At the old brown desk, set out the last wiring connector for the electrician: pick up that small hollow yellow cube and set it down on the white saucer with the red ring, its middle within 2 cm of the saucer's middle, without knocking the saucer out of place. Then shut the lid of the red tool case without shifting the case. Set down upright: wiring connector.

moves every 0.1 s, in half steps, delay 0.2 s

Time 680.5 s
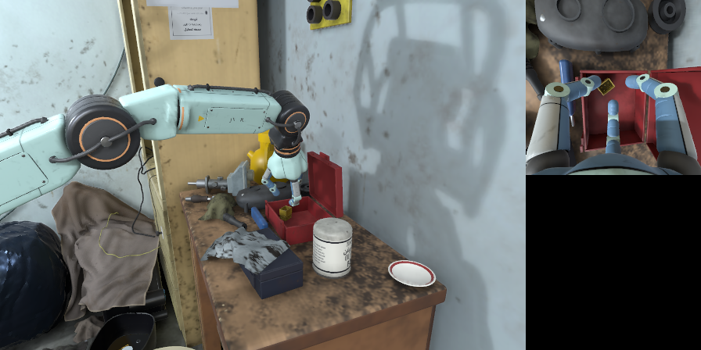C518 R514581449504589545598506481042t500471646i525515647m475514647e435523379

R503532501
R503522501
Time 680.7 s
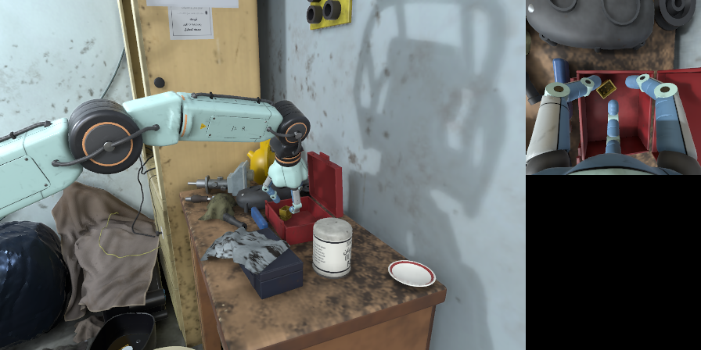C518 R514586449503589545598506481042t500471646i525515647m475514647e436524380

R501516502
hold
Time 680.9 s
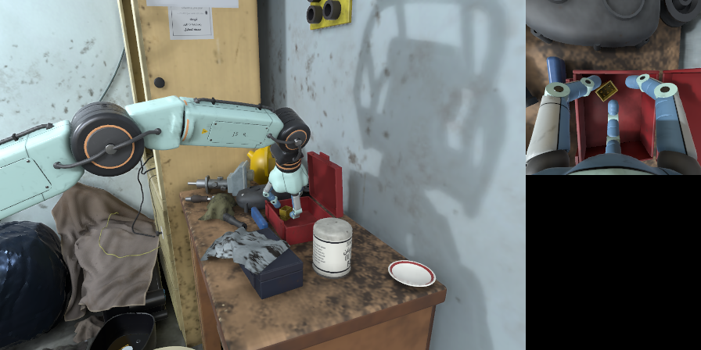C518 R514588449504589545598506481042t500471646i525515647m475514647e436525380

hold
R500500500
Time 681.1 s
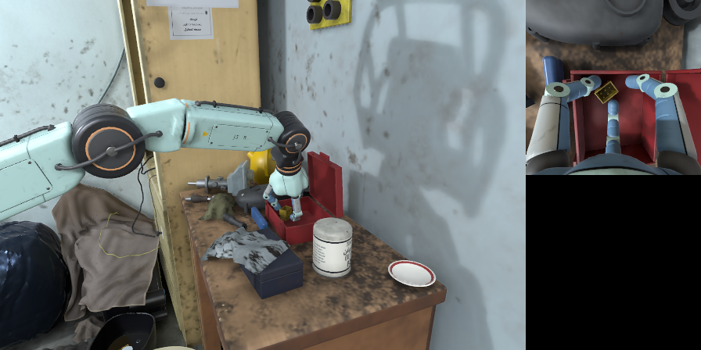C518 R514589449504589545598506481042t500471646i525515647m475514647e436525380

hold
Rt500505500i495497500m505497500
Rt500511500i490494500m510494500
R498500501t500511500i490494500m510494500
